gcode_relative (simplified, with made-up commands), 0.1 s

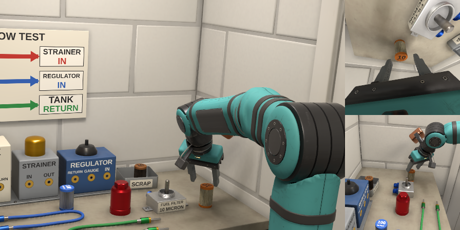R 641 -224 85, 28 -39 -88, 81 58 0, 58. Camera -510 595 580, 83 -51 -22, -51 -86 7

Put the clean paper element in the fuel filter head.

G91 G1 X0.6 Y-2.4 Z-5.8 A0.0 B0.0 C-2.1 S57.8
